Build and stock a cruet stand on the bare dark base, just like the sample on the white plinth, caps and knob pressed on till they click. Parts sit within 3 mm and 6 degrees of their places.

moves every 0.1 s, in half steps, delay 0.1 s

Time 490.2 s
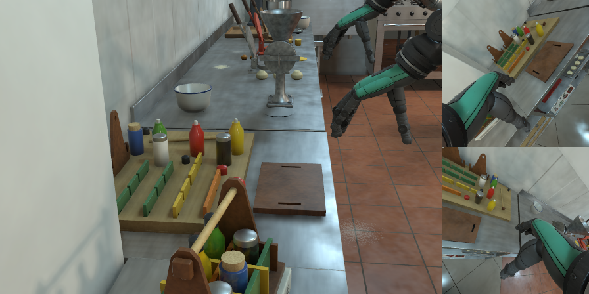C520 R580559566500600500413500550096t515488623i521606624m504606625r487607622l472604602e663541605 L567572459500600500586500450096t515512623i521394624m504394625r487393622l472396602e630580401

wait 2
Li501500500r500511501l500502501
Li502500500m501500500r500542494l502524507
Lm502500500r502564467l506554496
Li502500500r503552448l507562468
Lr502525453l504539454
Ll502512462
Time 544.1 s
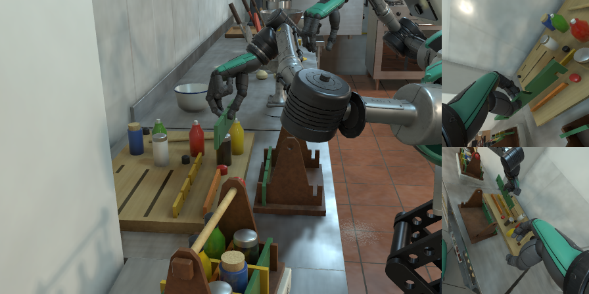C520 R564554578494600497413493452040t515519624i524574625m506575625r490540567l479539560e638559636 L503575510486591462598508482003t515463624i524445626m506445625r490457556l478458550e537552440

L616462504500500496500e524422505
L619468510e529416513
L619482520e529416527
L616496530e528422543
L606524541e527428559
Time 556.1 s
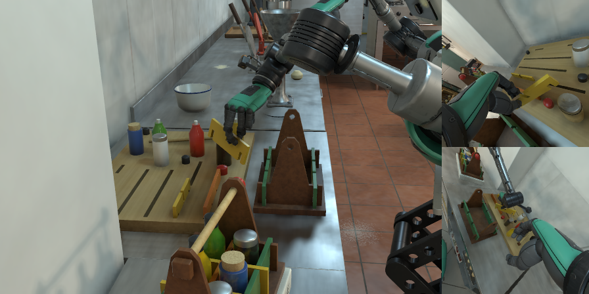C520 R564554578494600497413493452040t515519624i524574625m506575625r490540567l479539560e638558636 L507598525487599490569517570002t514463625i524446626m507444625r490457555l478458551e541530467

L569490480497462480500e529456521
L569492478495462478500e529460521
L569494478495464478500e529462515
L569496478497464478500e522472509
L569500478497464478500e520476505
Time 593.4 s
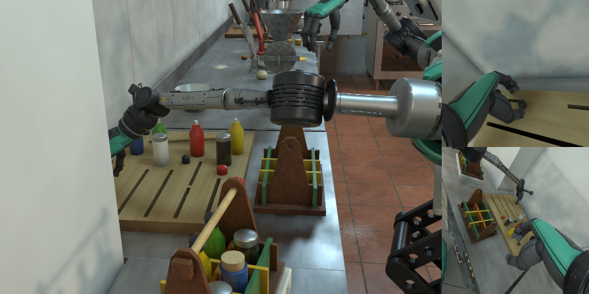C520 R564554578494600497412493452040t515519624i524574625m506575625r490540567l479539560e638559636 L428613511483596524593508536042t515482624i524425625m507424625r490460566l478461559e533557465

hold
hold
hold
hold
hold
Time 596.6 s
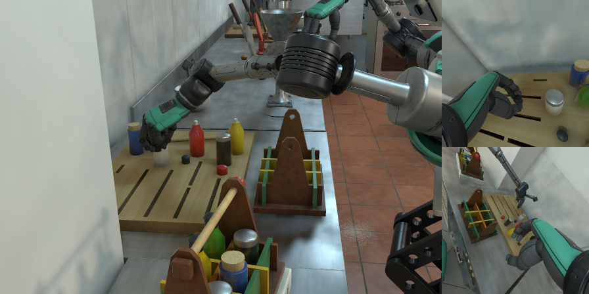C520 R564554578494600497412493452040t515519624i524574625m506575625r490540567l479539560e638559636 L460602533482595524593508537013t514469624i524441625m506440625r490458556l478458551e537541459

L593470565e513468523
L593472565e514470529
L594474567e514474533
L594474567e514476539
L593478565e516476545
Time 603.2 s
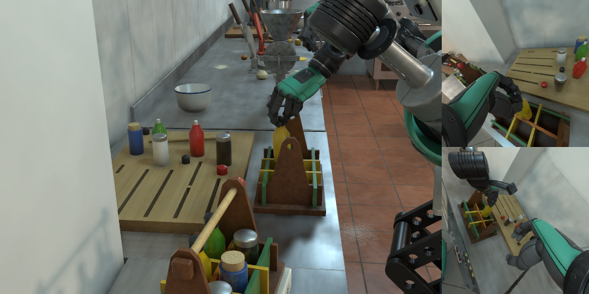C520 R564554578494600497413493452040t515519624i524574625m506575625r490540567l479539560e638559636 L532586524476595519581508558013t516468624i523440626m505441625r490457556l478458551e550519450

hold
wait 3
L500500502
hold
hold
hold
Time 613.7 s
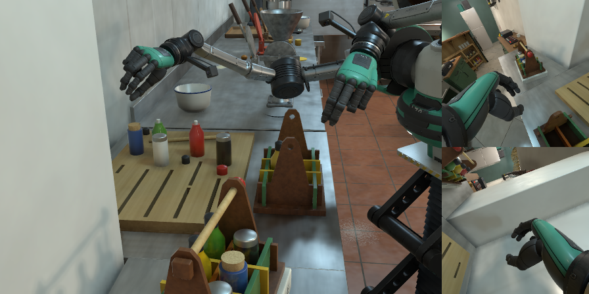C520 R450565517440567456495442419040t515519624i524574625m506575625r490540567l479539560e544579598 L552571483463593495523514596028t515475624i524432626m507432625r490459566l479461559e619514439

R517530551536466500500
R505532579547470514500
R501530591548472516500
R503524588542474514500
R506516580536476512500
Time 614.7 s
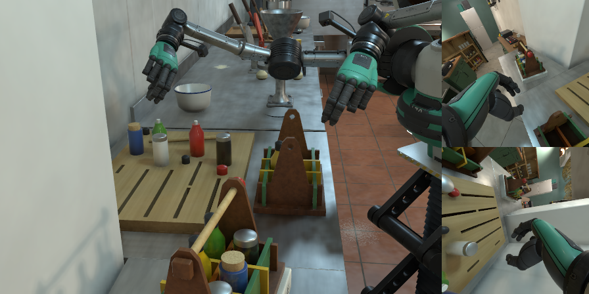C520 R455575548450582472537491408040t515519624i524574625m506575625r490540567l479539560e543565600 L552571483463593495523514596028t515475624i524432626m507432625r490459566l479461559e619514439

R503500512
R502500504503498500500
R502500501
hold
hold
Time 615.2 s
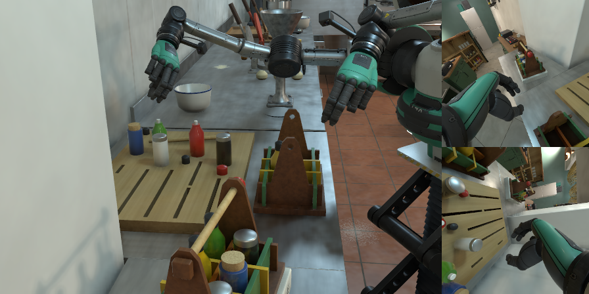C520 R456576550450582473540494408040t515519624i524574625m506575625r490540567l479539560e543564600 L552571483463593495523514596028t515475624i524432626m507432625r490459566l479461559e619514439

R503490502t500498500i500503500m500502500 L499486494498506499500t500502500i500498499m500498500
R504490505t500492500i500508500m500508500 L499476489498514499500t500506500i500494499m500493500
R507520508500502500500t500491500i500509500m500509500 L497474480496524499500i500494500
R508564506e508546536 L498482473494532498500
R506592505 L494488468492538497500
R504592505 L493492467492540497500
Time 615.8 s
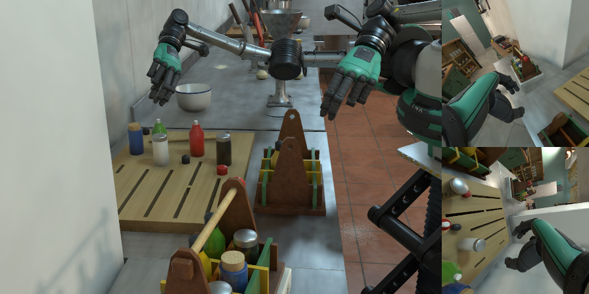C520 R457580551450582474539494408057t515511624i524582625m506583625r490540567l479539560e544568603 L552567479464593498537517591039t515480624i524426625m507426625r490459566l479461559e624516433

R503576502 L493496467492540497500
R502554501 L496498466492540497500
R502528501 L496498466493542500500e543566450
L496500466493542500500e545568454
L494502465492540497500e546560462
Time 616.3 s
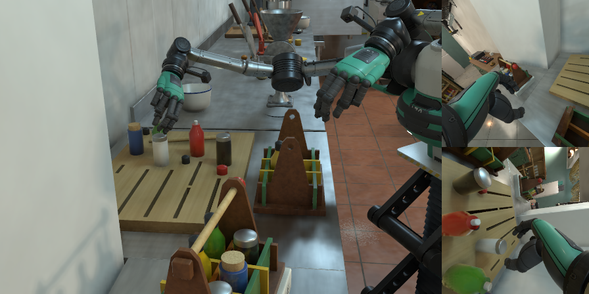C520 R458597552450582473539494408058t515510624i524583625m506584625r490540567l479539560e546577608 L550566472467594504567520572040t515481624i524425626m507425625r490459566l479461559e636528420

L493502467492540497500e546550472
L493502467492540497500
L493502467492540497500
L493504467492542497500
L494504468494542498500
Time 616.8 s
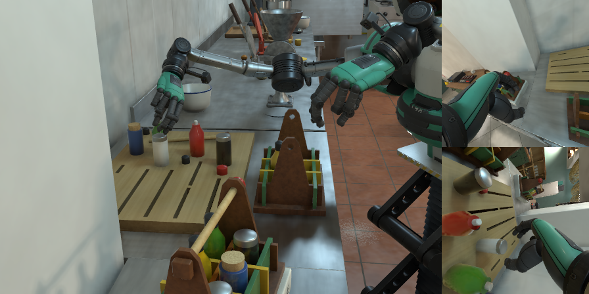C520 R458597552450582473539494408058t515510624i524583625m506584625r490540567l479539560e546577608 L548566463472596508588522543040t515481624i524425626m507425625r490459566l479461559e646541413

L493504467493540500500
L493504467493540500500
L494504468492542497500
L494504468492542497500
L492504468492540497500
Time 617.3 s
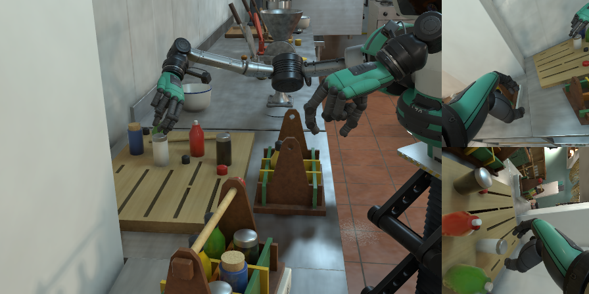C520 R458597552450582473539494408058t515510624i524583625m506584625r490540567l479539560e546577608 L546568455478597511597521508040t515481624i524425626m507425625r490459566l479461559e653550411

L493506467492540497500
L493504470492542497500
R500500500 L494506468491542498500
L493506470491540498500e484494501
L493508467492540497500e483486502
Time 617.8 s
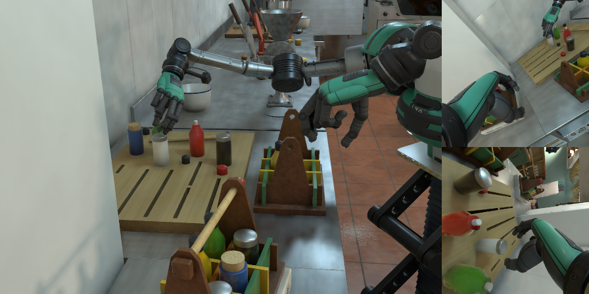C520 R458597552450582473539494408058t515510624i524583625m506584625r490540567l479539560e546577608 L545569447485598512594518472040t515481624i524425626m507425625r490459566l479461559e652551410

L492508468492542497500e476488502
L493510467492542497500
L493512470492540497500
L493514470491540498500
L495518471491540498500
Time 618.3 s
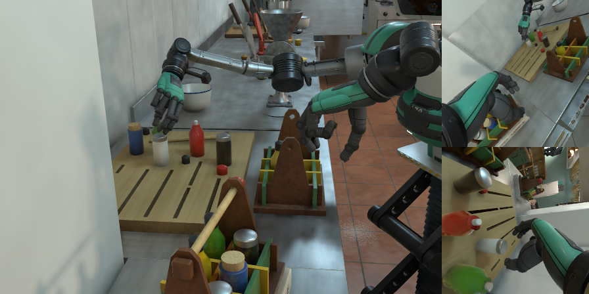C520 R458597552450582473539494408058t515510624i524583625m506584625r490540567l479539560e546577608 L543572439492599510579512441040t515481624i524425626m507425625r490459566l479461559e645549411

L493522472494536498500
L494528478494526498500
L497528485496518499500
L499520492497510498500
L500508497498504499500
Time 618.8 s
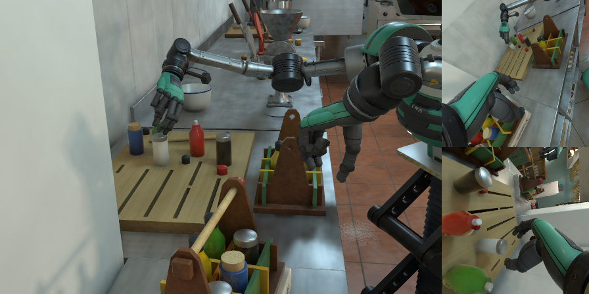C520 R457597552450582473539494408058t515510624i524583625m506584625r490540567l479539560e546577608 L542578433495600506561508421040t515481624i524425626m507425625r490459566l479461559e638549411

L500500500
hold
hold
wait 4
L503498500
hold
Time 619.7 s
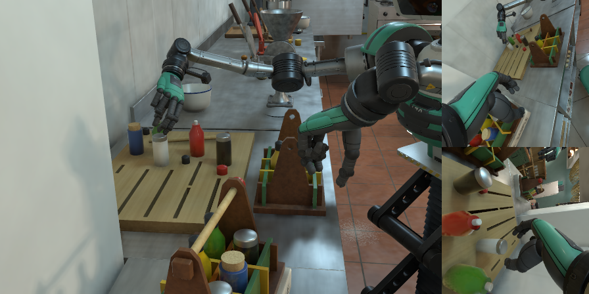C520 R458597552450582473539494408058t515510624i524583625m506584625r490540567l479539560e546577608 L542579433496600505559507420040t515481624i524425626m507425625r490459566l479461559e637549412

hold
L500500500
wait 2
R502514504503500500500t500506500i500495500m500495500
R503530510
R503542510t500506500i500495500
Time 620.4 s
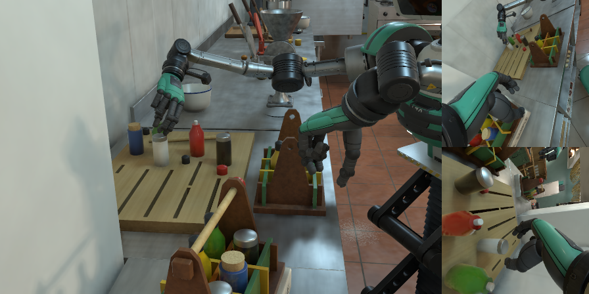C520 R458599552450583474539495408054t515513624i524581625m506582625r490540567l479539560e546578608 L542579432496600505559507420040t515481624i524425626m507425625r490459566l479461559e637549412

R502538507t500504500i500495500m500495500
R500524503t500504500i500495500
Rm500496500
R500500500t500503500i500496500m500496500
Rt500503500i500496500m500496500
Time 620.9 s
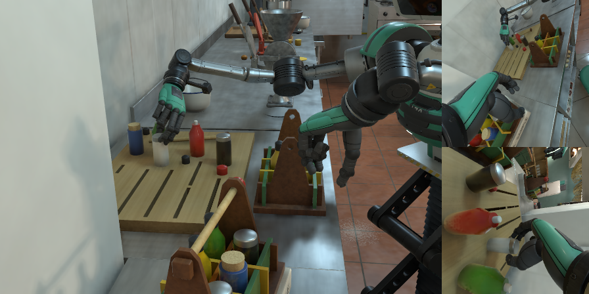C520 R458605553450583474539495408041t515519624i524574625m506575625r490540567l479539560e547581609 L542579432496600505559507420040t515481624i524425626m507425625r490459566l479461559e637549412

Rt500503500i500496500m500496500
Rt500503500i500496500m500496500
Rt500503500i500501500m500496500
R500498500i500499500m500499500r500500499l500500499
R500490500t500510498i499496499m500497499r500500497l500500498
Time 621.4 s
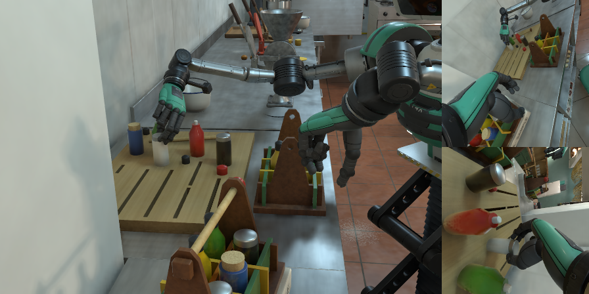C520 R458605553450583474539495408035t515521624i524571625m506571625r490540567l479539560e547581609 L542579432496600505559507420040t515481624i524425626m507425625r490459566l479461559e637549412

R504478498t501515497i499492499m500494498l500500497
R521460489500496500500t501511498i499494499m500495498r500500497
R544444478500494500500t501511498i500493499m500493498r500500497l501501497
R567440465500492500500t500512498i500492499m500492498r500500497e512500537
R583448458500490500500t500514497i499492498r500500497l501501498e515504539 Le502494501
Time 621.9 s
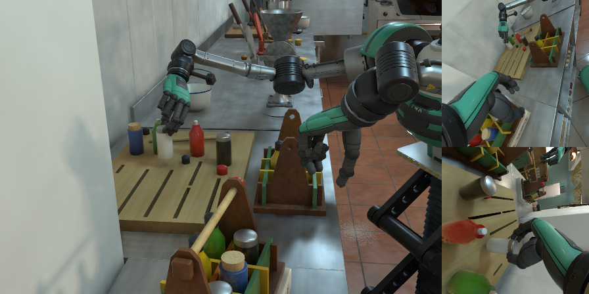C520 R463597551451583473541495409031t516524624i524569625m506570625r490540562l479540556e548580611 L542579432496600506559507420040t515481624i524425626m507425625r490459566l479461559e637549412

R592458452500488500500t501517496i499492498m500492497r500500497l500500498e516506535
R593462451498488499500t501518495i499492498m499492497l500500498
R595466449500488497500t502520495i499491498m499490497r500501497l500500498
R595468449500488497500l500501498
R595468449498488499500
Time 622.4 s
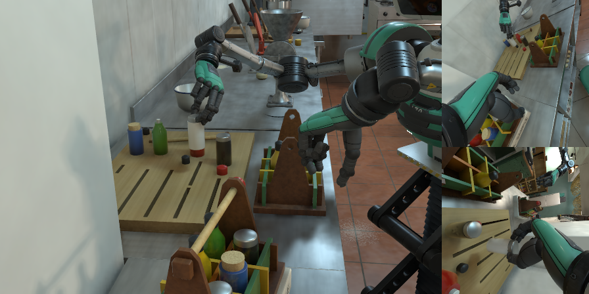C520 R486587538453583469549496413030t515524624i524569625m506569625r490541558l479540553e551582619 L542579433496600505559507420040t515481624i524425626m507425625r490459566l479461559e637548412

R595470449498488499500
R596474447498486499500t501519495i499490498r500501499l500501499
R597476449500486500500
R597478449500488500500e495496496
R597480449498488499500r499501499e493494492
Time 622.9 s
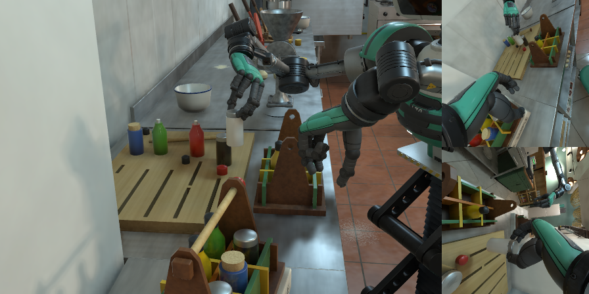C520 R510580525457583465558496419030t516524624i524568626m506569625r490542557l478542551e552583620 L542579432496600505559507420040t515481624i524425626m507425625r490459566l479461559e637548412

R597486449498488499500
R596492447498486499500
R595508449500488500500
R590526451501488498500
R579546460500490500500
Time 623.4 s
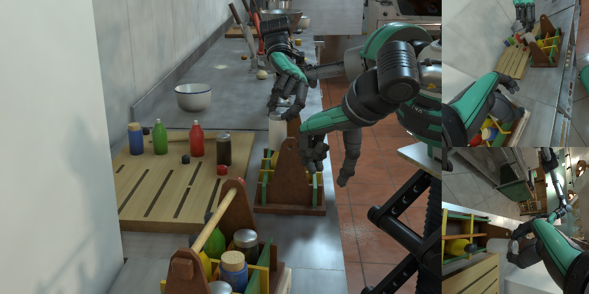C520 R534580512460583460566496425030t516524624i524568626m506569625r490542556l478542551e550583616 L542579432496600505559507420040t515481624i524425626m507425625r490459566l479461559e637549412

R562556469498492499500
R537556481
R519546492498496499500
R507526498500498500500
hold
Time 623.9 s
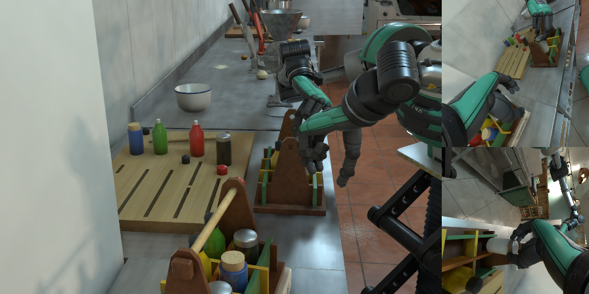C520 R545592506463583458570495429030t516524624i524568626m506569625r490542556l478542551e552589615 L542579432496600505559507420040t515481624i524425626m507425625r490459566l479461559e637549412

hold
hold
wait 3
R500500503504500501500
R502500504510500503500
R502502504
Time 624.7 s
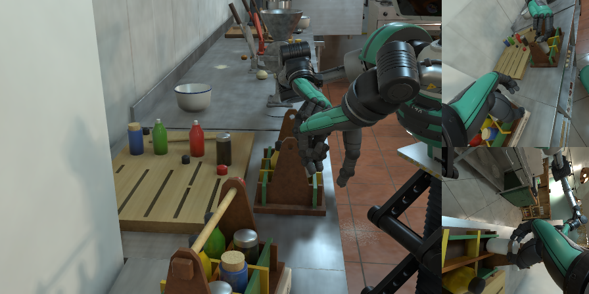C520 R545593506463584460570497429030t516524624i524568626m506569625r490542556l478542551e552589615 L542579432496600505559507420040t515481624i524425626m507425625r490459566l479461559e637549412

R502504501
R502508501
R502510501
R502520501
R500532500
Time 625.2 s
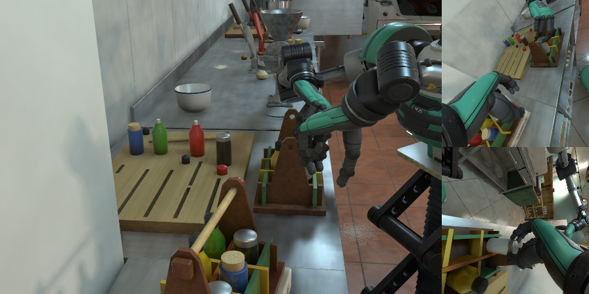C520 R545595507462584462570499428030t516524624i524568626m506569625r490542556l478542551e551589614 L542579432496600505559507420040t515481624i524425626m507425625r490459566l479461559e637549412

R500542500
R502546501
R502542501
R502534501
R500522500
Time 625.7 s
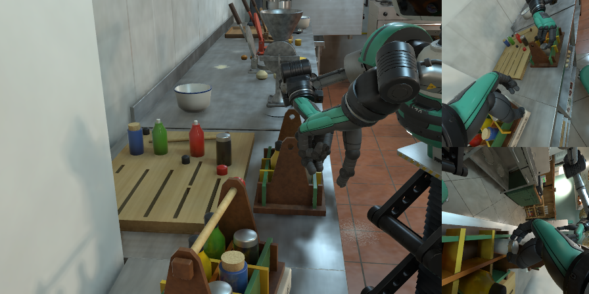C520 R545605507462584462570499429030t516524624i524568626m506569625r490542556l478542551e554593617 L542579432496600505559507420040t515481624i524425626m507425625r490459566l479461559e637549412

R500514500
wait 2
Rt501514497i498493498m500493498
R500500500t500505499i499497499m500497499
Rt500499500i500501500m500501500
R500496500t500499500i501501500
R500488500t500499500i501502500m500502500
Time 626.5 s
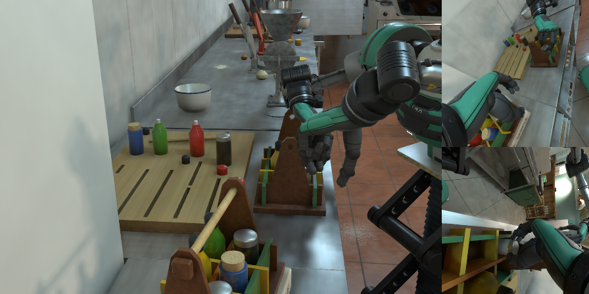C520 R545607507462584462570499428032t515522624i524569625m506570625r490542556l478542551e555594617 L542579432496600505559507420040t515481624i524425626m507425625r490459566l479461559e637549412

R500476500t500498500i500503500m500502500e493484500
R502464501t500495500i500507500m500506500r500499501l500499501
R499454504t500490500i500511500m500510500r501497503l500500503
R492438514500506500500t500490500i500511500m500511500r500498506l500499504
R481428531498516499500r500499505l501498506
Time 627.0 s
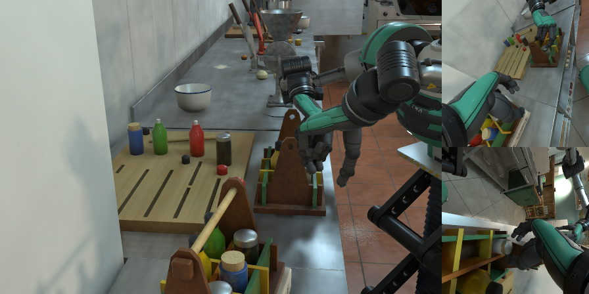C520 R545601507462584462570499428045t515517624i524576626m506576626r490541557l478541552e553591617 L542579432496600505559507420040t515481624i524425626m507425625r490459566l479461559e637549412

R466436557500528497500t500497500
R456456577500536497500r500500502l500500502
R449476587498540496500r500500502l500500502
R448490588498542496500r500500502
R442498586499542494500r500500502l501499502
